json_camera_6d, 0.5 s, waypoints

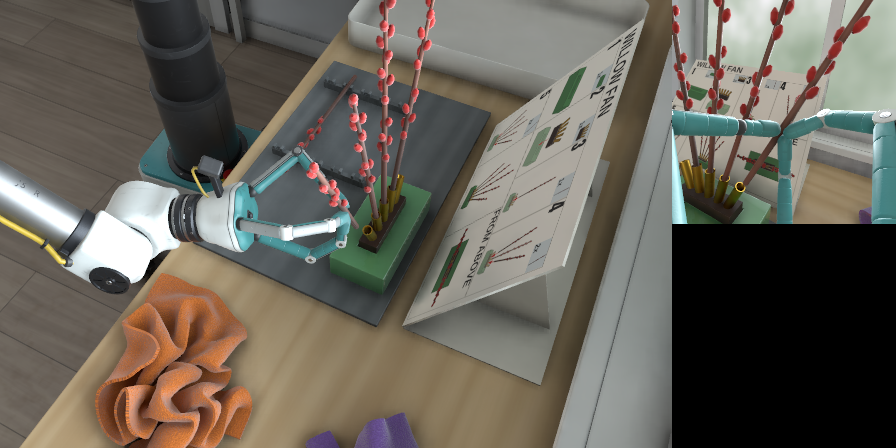R 36 -12 737, 98 -2 -19, -3 97 -25, 3, tips 0 -11 166, 4 4 167, -5 4 166. Camera 788, -2 -58 -81
{"arm": {"position": [0.036, -0.012, 0.737], "rotation": [-0.187, -0.250, -0.950, -0.027, 0.968, -0.250], "gripper": 0.003, "thumb": [0.000, -0.011, 0.166], "index": [0.004, 0.004, 0.167], "middle": [-0.005, 0.004, 0.166]}}

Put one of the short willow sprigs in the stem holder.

{"arm": {"position": [0.042, -0.014, 0.741], "rotation": [-0.197, -0.253, -0.947, -0.014, 0.967, -0.255], "gripper": 0.000, "thumb": [0.000, -0.006, 0.164], "index": [-0.002, -0.001, 0.162], "middle": [0.000, -0.001, 0.162]}}
